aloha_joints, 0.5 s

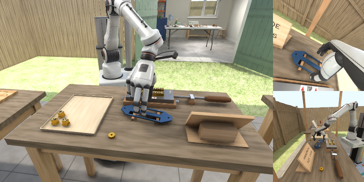R joints -19 17 99 -57 54 63, 690 114 915, 2 -2 -100, 84 -54 3, 100, tips 21 6 177, 34 127 178, 9 127 178, -14 57 94, -30 55 85. Torso joints 402. Base. Camera 1246 -40 1294, -86 17 -47, 20 98 -1
[-0.329, 0.300, 1.725, -0.990, 0.943, 1.092, 0.73, 0.021, 0.006, 0.177, 0.034, 0.127, 0.178, 0.009, 0.127, 0.178, -0.014, 0.057, 0.094, -0.030, 0.055, 0.085, 0.402, 0.000, 0.000, 0.000]

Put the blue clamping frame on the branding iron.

[-0.331, 0.315, 1.762, -1.014, 0.892, 1.165, 0.69, 0.021, 0.008, 0.177, 0.034, 0.124, 0.178, 0.009, 0.125, 0.178, -0.015, 0.057, 0.094, -0.030, 0.055, 0.084, 0.402, 0.000, 0.000, 0.000]
